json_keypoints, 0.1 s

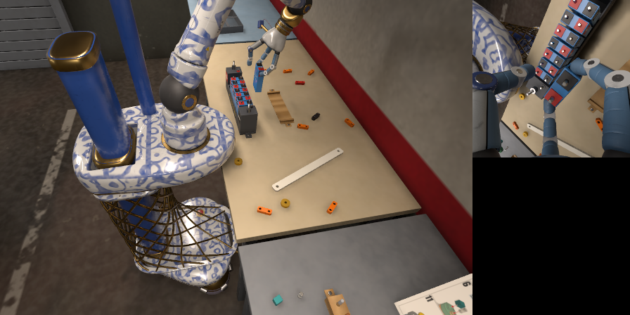R 353 241 1068, -50 2 -87, 87 -4 -50, 55, tips 0 -31 145, 34 16 146, -34 16 146. Base. Camera 80 -659 1607, 15 64 -75, 98 -19 3
{"arm": {"points": [412.6, 238.7, 1172.5, 320.6, 242.5, 1086.8, 385.7, 239.7, 1049.7], "thumb": [0.0, -31.4, 144.9], "index": [33.6, 16.4, 146.5], "middle": [-34.0, 16.3, 146.2]}, "base": [0.0, 0.0, 0.000]}

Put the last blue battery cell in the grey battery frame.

{"arm": {"points": [396.3, 289.6, 1187.1, 315.1, 261.0, 1098.1, 364.6, 278.4, 1068.0], "thumb": [0.0, -31.1, 144.8], "index": [24.1, 13.8, 144.5], "middle": [-24.5, 13.8, 144.3]}}
